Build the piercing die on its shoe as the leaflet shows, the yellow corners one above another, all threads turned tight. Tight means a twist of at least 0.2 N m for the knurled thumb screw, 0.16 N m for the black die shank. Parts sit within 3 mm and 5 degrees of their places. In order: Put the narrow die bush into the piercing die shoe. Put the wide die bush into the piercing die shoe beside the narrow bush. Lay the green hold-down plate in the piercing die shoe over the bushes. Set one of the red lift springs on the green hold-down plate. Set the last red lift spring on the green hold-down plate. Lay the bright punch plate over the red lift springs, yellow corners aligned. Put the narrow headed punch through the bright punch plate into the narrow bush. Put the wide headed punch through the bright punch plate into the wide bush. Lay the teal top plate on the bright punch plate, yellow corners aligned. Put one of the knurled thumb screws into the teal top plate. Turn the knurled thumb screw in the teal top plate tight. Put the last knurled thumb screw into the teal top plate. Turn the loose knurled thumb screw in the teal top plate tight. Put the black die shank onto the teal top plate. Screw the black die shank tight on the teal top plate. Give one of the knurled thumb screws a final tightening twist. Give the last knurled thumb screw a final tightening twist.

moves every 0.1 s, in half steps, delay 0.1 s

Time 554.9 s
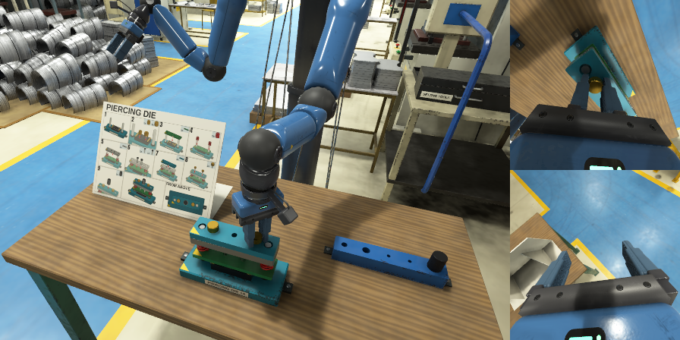C535 R374578539442569457440500580094e464593555 L506629365500600500403500477024e545579435

L501498498500568500500
hold
hold
L501500498500500500500
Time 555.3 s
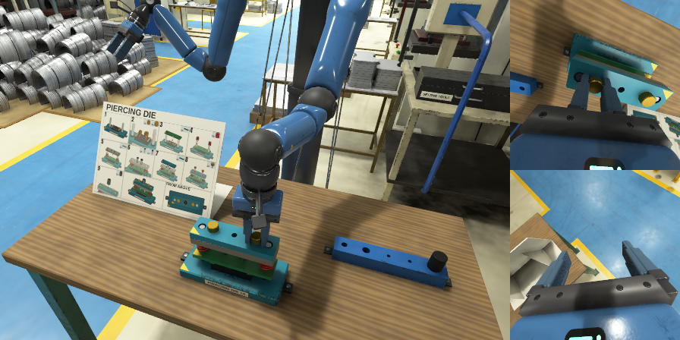C535 R374578539442569457440500580094e464593555 L506629365500600500402500518035e545579435

hold
L500500500500492500500
L500498500500450500500
L502498501500406500500
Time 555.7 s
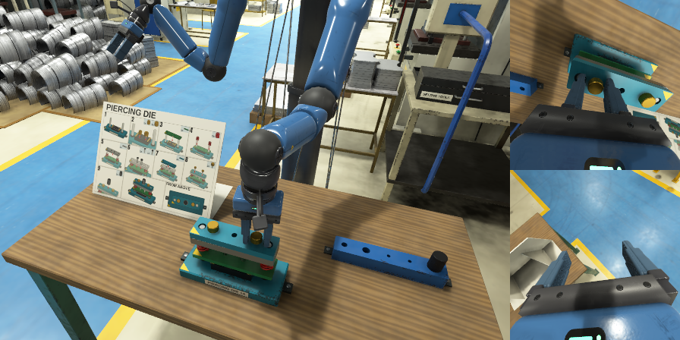C535 R374578539442569457440500580094e464593555 L506629365500600500401500511035e545579435

L502500501500388500500
L500500500500384500500
L500500500500384500500
L500498500500384500500
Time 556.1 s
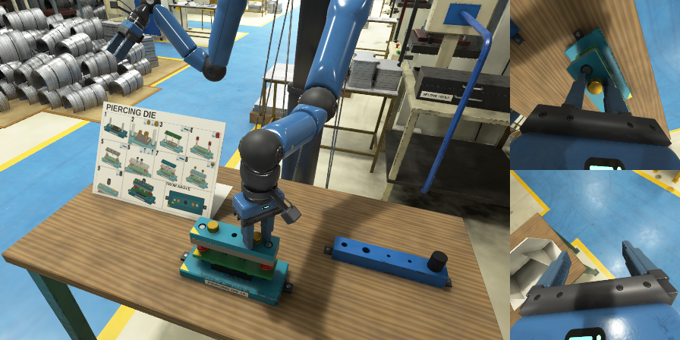C535 R374578539442569457440500580094e464593555 L507629365500600500427500432035e545579435

L500500500500384500500
L500500500500384500500
L501500503500384500500
L501498503500384500500
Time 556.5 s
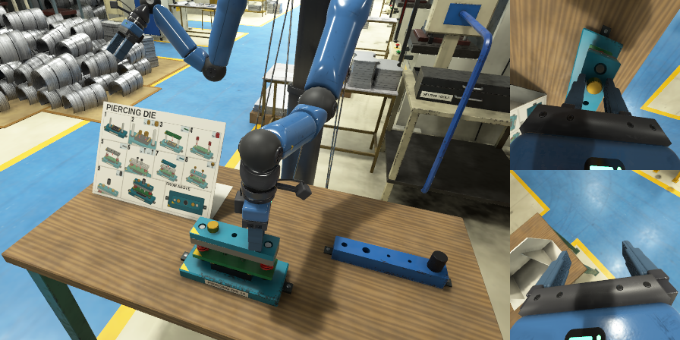C535 R374578539442569457440500580094e464593555 L507629365500600500507500400035e545579435

L500498500500384500500
L500500500500384500500
L500500500499384502500
L500500500499384502500
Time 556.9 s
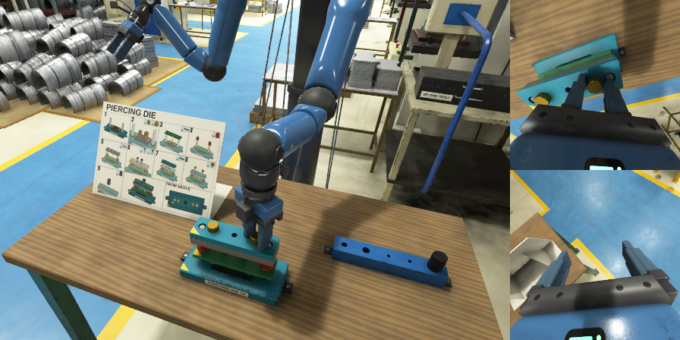C535 R374578539442569457440500580094e464593555 L507629365500600500582500443035e545579435

L500500500502384501500
L500500500502384501500
L500498500500384500500
L500498500500384500500
